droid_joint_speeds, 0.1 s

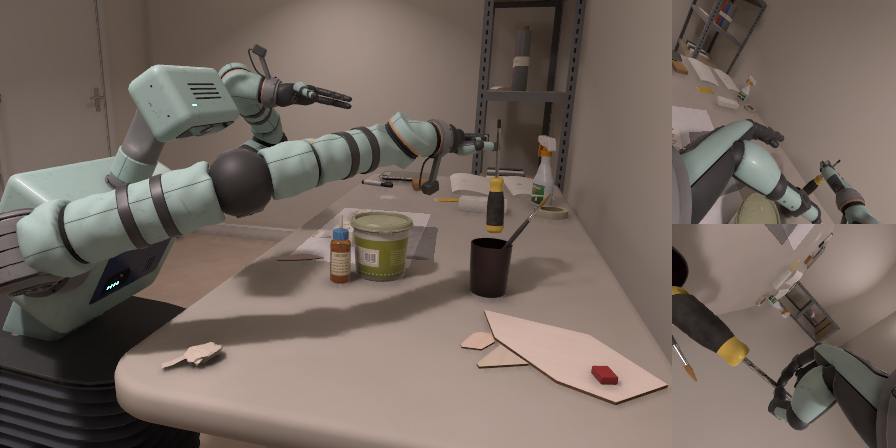R joints 142 14 -86 38 65 -12 -36, 793 230 1014, 98 17 -2, -17 98 3, 0, tips 15 30 90, 17 44 92, 5 38 54. L joints 45 106 57 139 -146 123 -66, 464 282 1087, 88 -45 -14, -44 -89 12, 81, tips 13 10 103, 18 -89 104, 3 -89 105. Torso joints 10. Camera 775 -768 1113, -26 93 -25, 96 28 1

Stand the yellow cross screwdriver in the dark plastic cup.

[-0.20, 0.06, 0.18, 0.19, -0.34, -0.08, 0.31, 1.00, 0.000, 0.000, 0.000, 0.000, 0.000, 0.000, 0.000, 0.000, 0.000, 0.00, 0.00, 0.00, 0.00, 0.00, 0.00, 0.00, 0.00, 0.000, 0.000, 0.000, 0.000, 0.000, 0.000, 0.000, 0.000, 0.000, 0.000]
